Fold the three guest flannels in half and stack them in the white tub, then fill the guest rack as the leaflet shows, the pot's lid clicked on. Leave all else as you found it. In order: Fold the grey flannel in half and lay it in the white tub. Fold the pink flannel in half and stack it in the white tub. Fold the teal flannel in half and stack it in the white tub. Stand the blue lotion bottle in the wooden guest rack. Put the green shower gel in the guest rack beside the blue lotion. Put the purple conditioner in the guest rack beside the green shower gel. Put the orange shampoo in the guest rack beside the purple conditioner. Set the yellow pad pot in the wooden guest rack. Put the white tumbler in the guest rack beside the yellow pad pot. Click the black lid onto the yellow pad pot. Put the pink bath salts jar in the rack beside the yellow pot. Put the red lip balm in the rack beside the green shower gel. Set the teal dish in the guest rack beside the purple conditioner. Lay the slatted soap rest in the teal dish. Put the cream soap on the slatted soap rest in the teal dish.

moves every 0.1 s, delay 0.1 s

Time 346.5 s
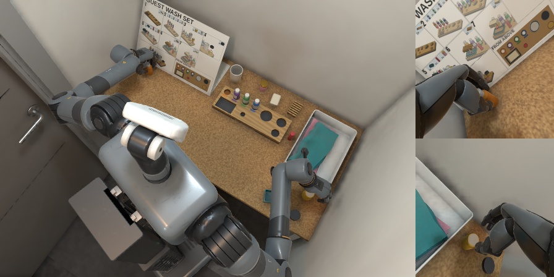C570 R599827320500600500593500464042t517518624i526576625m506576624r485576621e546774243 L428840464501600500441500419025t517475624i525435625m506432625r486432621e379758370

Lt500500499i500502499m500505500r501506500
Lt500495499i500505499m500501500r501507500
Lt501488497i499507498m500501499
Lt502482495i499509497m500502498
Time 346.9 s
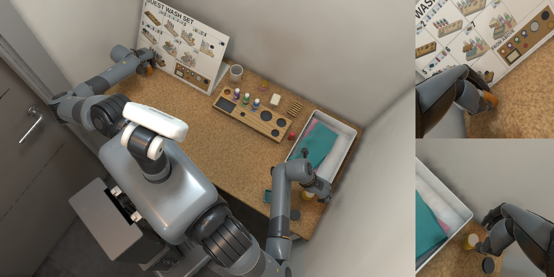C570 R599827320500600500593500464042t517518624i526576625m506576624r485576621e546774243 L428840464501600500441500419022t517475624i525438625m506436625r486440621e379758370

Li499509497
Lt502484496i499511496m500505498r500501500
hold
Li499512496m500506498
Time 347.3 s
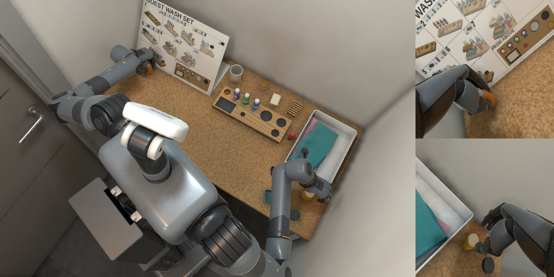C570 R599827320500600500593500464042t517518624i526576625m506576624r485576621e546774243 L428840464501600500441500419019t516472623i525438625m506434625r487443621e379758370

Lt503484496
L500499500
L501494498
L503489497t502483495
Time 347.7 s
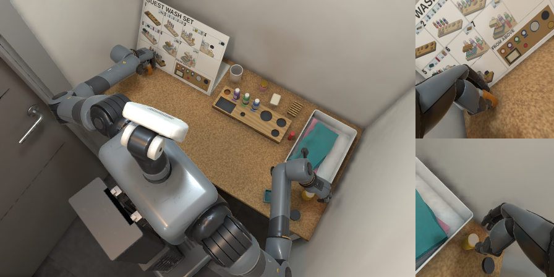C570 R599827320500600500593500464042t517518624i526576625m506576624r485576621e546774243 L428840464501600500441500419019t516472624i525438625m506434625r487443621e379757369

L506484495
L509480492
L515481488
L520485485500499500500
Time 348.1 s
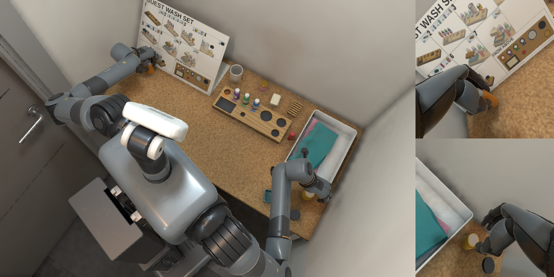C570 R599827320500600500593500464042t517518624i526576625m506576624r485576621e546774243 L430834462501600500441501419019t516472623i525438625m506434625r487443621e377756367

L525490483
L528493481500499500500
L531496479
L532498479499499500500
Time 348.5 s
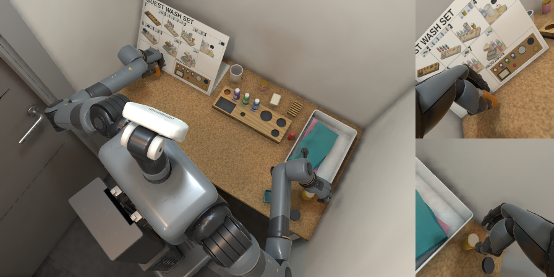C570 R599827320500600500593500464042t517518624i526576625m506576624r485576621e546774243 L442828454500600500443500418019t516472623i525438625m506434625r487443621e379761361

L533498479500498500500t504483496i499512496m500506498
L533498479
L533499479500499500500
L533499479
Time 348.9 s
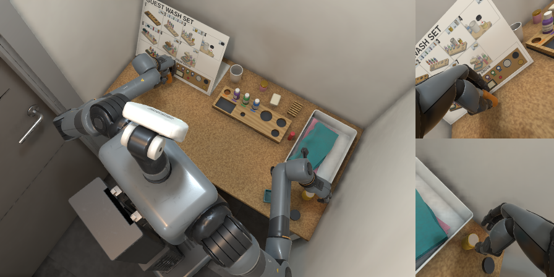C570 R599827320500600500593500464042t517518624i526576625m506576624r485576621e546774243 L454828446500600500444500417019t517472624i525438625m506434625r487443621e383766358

L533498481500499500500
L533499482
L535499483500499499500
L535499484500498500500
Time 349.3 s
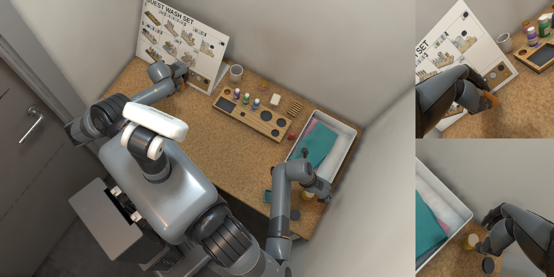C570 R599827320500600500593500464042t517518624i526576625m506576624r485576621e546774243 L468827437500600500445500416019t517472624i525438625m506435624r487443621e390773355

L536499485500498500500
L536500485500498500500e522512502
L536500486
L536499487500499500500
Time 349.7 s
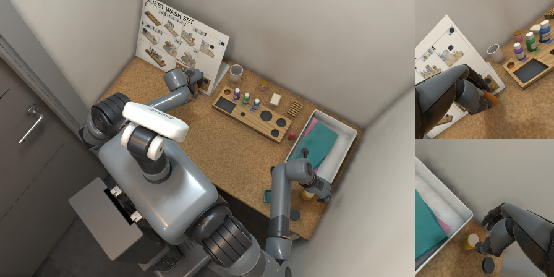C570 R599827320500600500593500464042t517518624i526576625m506576624r485576621e546774243 L484827430500600500448500415019t517472624i525438625m506435624r487443621e400779354

L535500488500498500500t501483495
L535500491
L533501496500499499500
L531502502
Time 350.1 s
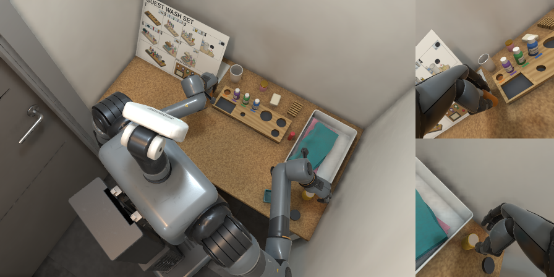C570 R599827320500600500593500464042t517518624i526576625m506576624r485576621e546774243 L501827425500600500450500413019t516472624i525438625m506434625r487443621e414784356

L528503511500499500500
L526503517
L522503519
L518503519
